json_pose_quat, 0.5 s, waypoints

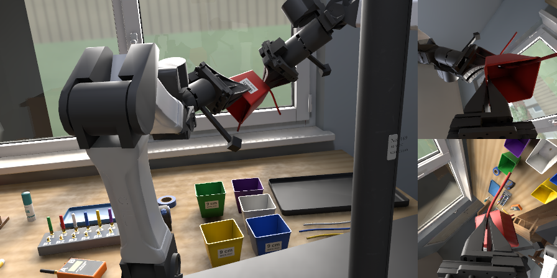R 406 -67 397, 55 61 -57, -77 11 -62, 3. L 349 10 410, 44 -87 21, 68 17 -71, 0. Camera -397 323 547, 92 -27 -29, -30 -95 -7
{"right": {"position": [0.406, -0.067, 0.397], "rotation": [0.462, -0.667, 0.584, -0.006], "gripper": 0.003}, "left": {"position": [0.349, 0.010, 0.410], "rotation": [0.446, 0.091, 0.620, -0.639], "gripper": 0.000}}

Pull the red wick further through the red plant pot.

{"right": {"position": [0.406, -0.066, 0.397], "rotation": [0.463, -0.667, 0.583, -0.005], "gripper": 0.018}, "left": {"rotation": [0.447, 0.093, 0.620, -0.639]}}
